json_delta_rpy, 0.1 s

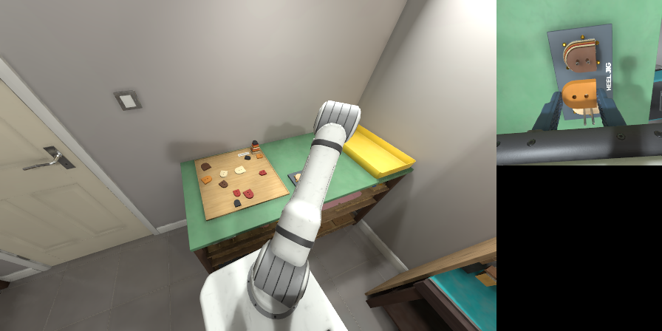R 452 -518 940, 0 1 -100, -99 11 0, 46. Base. Head -25 45. Camera -3 116 1578, 64 -30 -71, -42 -91 0

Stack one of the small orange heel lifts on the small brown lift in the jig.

{"arm": {"position": {"x": -2.9, "y": -13.3, "z": -2.8}, "rotation": {"roll": 0.0, "pitch": 0.2, "yaw": 0.2}, "grip": 0.35}}
